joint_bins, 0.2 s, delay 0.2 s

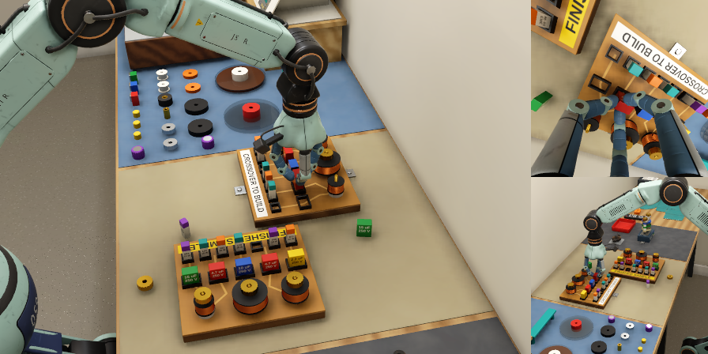R joints -6 34 78 0 58 -83, 557 65 58, -2 2 -100, 2 100 2, 10, tips 0 -10 145, 13 8 145, -13 8 145. Torso joints 162. Base. Camera 334 -836 809, 14 77 -63, 98 -21 -5

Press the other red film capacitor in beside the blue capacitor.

128 130 128 128 127 128 28 128 128 128 128 128 128 128 128 128 128 128 128 128
